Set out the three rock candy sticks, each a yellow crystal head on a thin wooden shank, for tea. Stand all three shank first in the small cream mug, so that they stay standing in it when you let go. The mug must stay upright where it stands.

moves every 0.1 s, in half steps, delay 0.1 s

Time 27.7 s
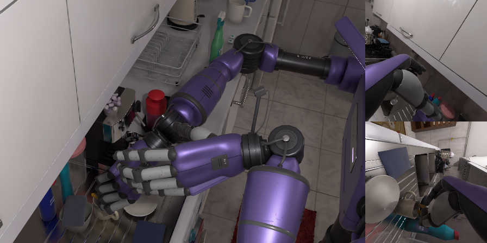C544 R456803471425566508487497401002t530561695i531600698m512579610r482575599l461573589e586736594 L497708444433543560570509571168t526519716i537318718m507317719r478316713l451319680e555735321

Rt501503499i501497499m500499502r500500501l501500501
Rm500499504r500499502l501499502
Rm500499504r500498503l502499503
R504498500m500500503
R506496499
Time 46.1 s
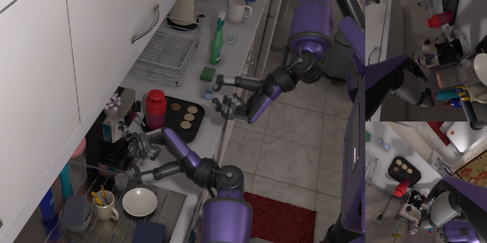C544 R547751547402510517507599487012t529555696i530610698m511576630r483570616l463569604e647654632 L482767483405531494516529406012t529446695i530390698m511424630r483430616l463432604e549772337

L524462509509494500500
L513482505
hold
hold
hold
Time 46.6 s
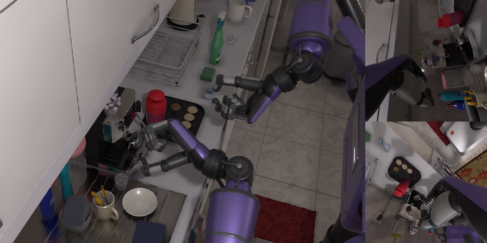C544 R547751547402510517507599487012t529555696i530610698m511576630r483570616l463569604e647654632 L485762484405532493518533407012t529446695i530390698m511424630r483430616l463432604e547771340

hold
hold
hold
hold
hold
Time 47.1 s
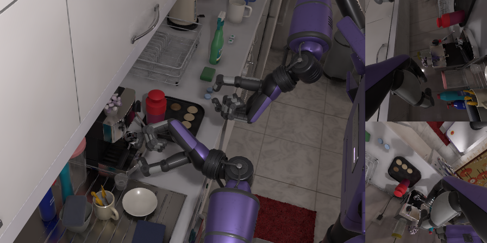C544 R547751547402510517507599487012t529555696i530610698m511576630r483570616l463569604e647654632 L485762484405531492518533407012t529446695i530390698m511424630r483430616l463432604e547771340

hold
hold
hold
hold
hold
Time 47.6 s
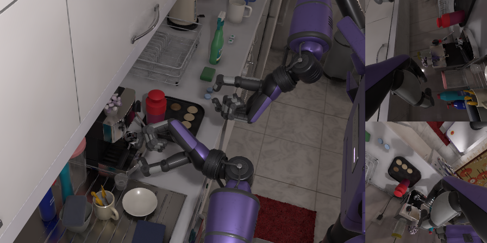C544 R548751547402510517507599487012t529555696i530610698m511576630r483570616l463569604e647654632 L485762484405531492518533407012t529446695i530390698m511424630r483430616l463432604e547771340

done
